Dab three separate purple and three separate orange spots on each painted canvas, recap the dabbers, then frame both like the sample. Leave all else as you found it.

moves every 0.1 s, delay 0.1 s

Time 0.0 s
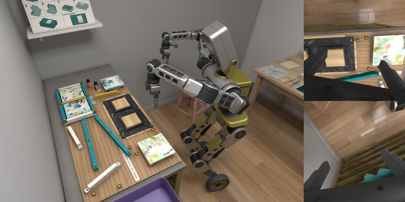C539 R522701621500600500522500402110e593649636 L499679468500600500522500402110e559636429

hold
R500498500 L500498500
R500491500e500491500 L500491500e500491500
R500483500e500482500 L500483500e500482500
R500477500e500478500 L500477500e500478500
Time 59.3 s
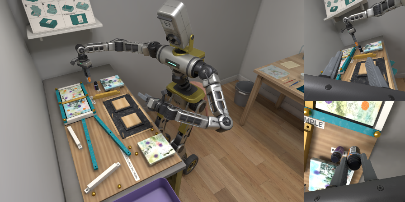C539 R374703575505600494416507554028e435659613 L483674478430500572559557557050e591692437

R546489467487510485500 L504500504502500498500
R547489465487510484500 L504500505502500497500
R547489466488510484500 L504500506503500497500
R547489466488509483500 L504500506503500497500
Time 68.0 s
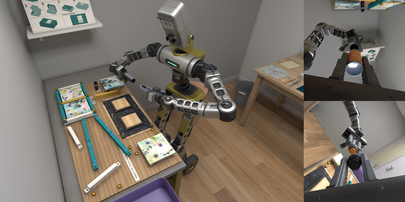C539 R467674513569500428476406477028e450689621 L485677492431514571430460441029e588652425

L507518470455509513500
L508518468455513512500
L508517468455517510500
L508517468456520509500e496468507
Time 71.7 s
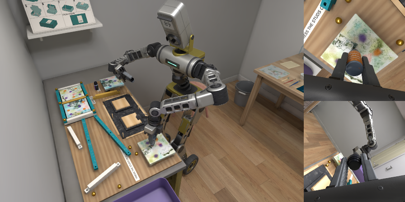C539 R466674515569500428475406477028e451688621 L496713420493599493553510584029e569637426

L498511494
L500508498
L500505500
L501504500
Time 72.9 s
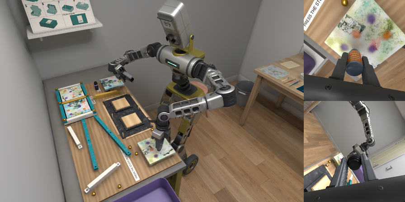C539 R466674515569500428476406477028e451688621 L511713414492599492553511584029e585639426

L508512498
L502510499
L500506500
L500505500
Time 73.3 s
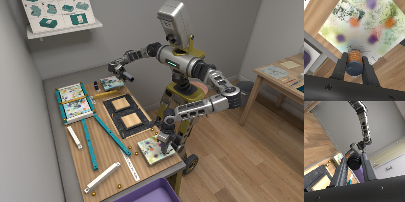C539 R466674515569500428476406477028e451688621 L514716414492599492553511584029e586640426

L500499500
L500492500
L500479500
L500471501e503487503
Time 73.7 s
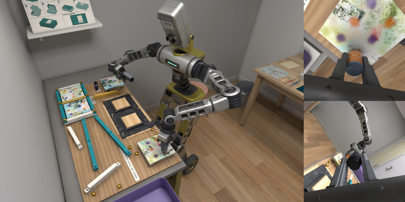C539 R466674515569500428475406477028e451688621 L514714414492599492553511584029e587639426

L500475500
L500484500
L500493500
L500498500
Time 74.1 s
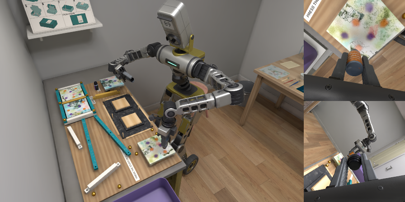C539 R466674515569500428475406477028e451688621 L514705414492599492553511584029e588635427

hold
hold
B500500498
B500500492
B500500483
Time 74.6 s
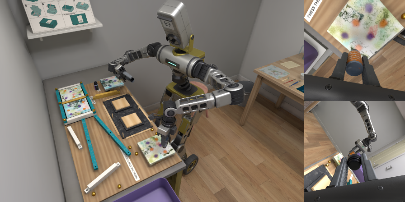C539 R465674515568500427475406477028e451688622 L513705414492599492554511584029e587635427

B500500473
L499500500 B500500464
B500500456
R499500501 L499499501 B500500449
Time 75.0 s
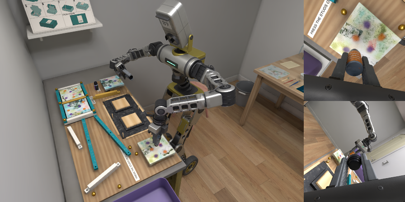C539 R462674524560500420473406480028e460688632 L499705419491599493562511577029e574635423

B500500442
B500500436
L499500500 B500500431
B500500426
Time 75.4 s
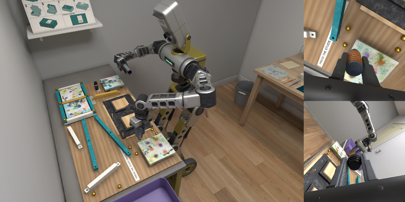C539 R459674542544500410470406485028e478688648 L474705431490599495576511564029e549635421

B500500423
B500500421
R501500500 B500500420
B500500420
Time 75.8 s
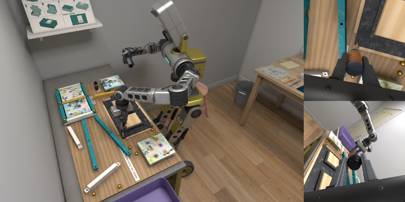C539 R461674563521500402467406493028e504688662 L448705452490599498589510544029e518635424

B500500422
R500500500 B500500424
B500500426
B500500430
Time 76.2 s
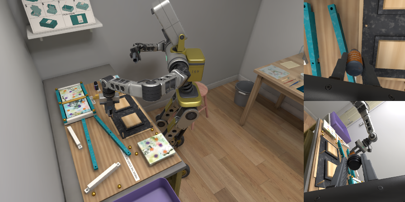C539 R467674584497500400466406501028e532688669 L429705478489599500597510522029e490635435

B500500436
B500500442
B500500449
B500500456
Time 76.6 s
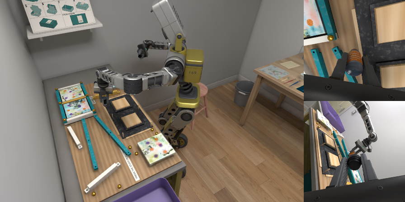C539 R475674598479500402467406507028e555688670 L418705501489599502599511504029e471635447

L501500499 B500500464
B500500472
R499500499 L500500499 B500500482
B500500491
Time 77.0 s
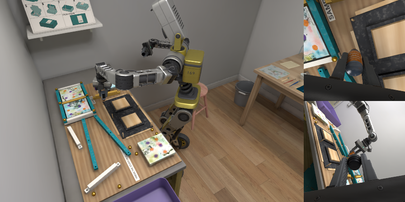C539 R479674604470500404468406510028e565688669 L415705513490599503599511495029e462635454

L500500499
hold
hold
hold
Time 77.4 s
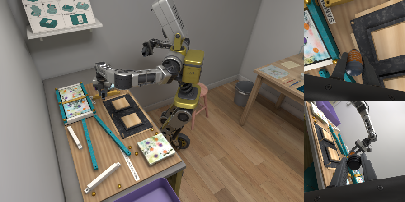C539 R479674604470500405468406510028e566688669 L415705513490599503599511494029e462635454

L501501507501499500500
L503502517501498501500
L506503531502497501500
L508504542503495501500
